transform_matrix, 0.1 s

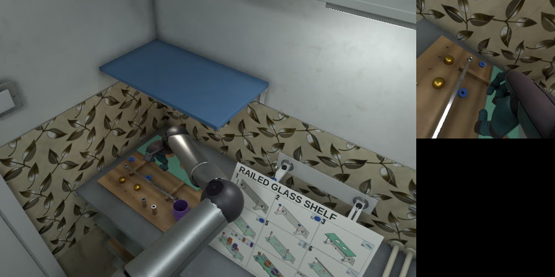R 578 353 933, 0 0 -100, 16 99 0, 18, tips 17 24 106, 17 70 108, 6 44 74, -10 40 66, -21 39 60. Base. Camera 24 -288 1834, 59 44 -68, 60 -80 0
matrix: -0.987 0.159 0.002 0.578 0.159 0.987 -0.001 0.353 -0.002 -0.001 -1.000 0.933; gripper: 0.018; thumb: 0.017 0.024 0.106; index: 0.017 0.070 0.108; middle: 0.006 0.044 0.074; ring: -0.010 0.040 0.066; little: -0.021 0.039 0.060
base: 0.000 0.000 0.000

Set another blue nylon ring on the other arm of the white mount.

matrix: -0.997 0.081 0.001 0.547 0.081 0.997 -0.002 0.380 -0.001 -0.002 -1.000 0.902; thumb: 0.018 0.023 0.106; index: 0.017 0.070 0.107
